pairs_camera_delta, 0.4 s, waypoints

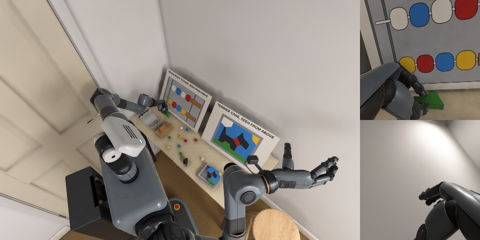R 374 100 597, 65 -58 50, 74 31 -59, 96, tips 17 -13 122, 29 106 123, 6 107 125, -18 107 121. L -111 -61 1519, 37 74 57, -40 68 -62, 0, tips 16 -34 123, 24 -57 124, 6 -44 69, -13 -40 61. Base. Camera 1249, -9 -58 -81

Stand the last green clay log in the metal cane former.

R: position x=+0 y=+1 z=+0 | L: position x=+72 y=+15 z=-65 rotation rx=-0.1 ry=-0.6 rz=-0.4 grip=+1 thumb thumb_x=+2 thumb_y=-9 thumb_z=-3 index index_x=-1 index_y=+11 index_z=-4 middle middle_x=+0 middle_y=+0 middle_z=-4 ring ring_x=+0 ring_y=-1 ring_z=-4 | base forward=+0 left=+0 turn_left=+0.0
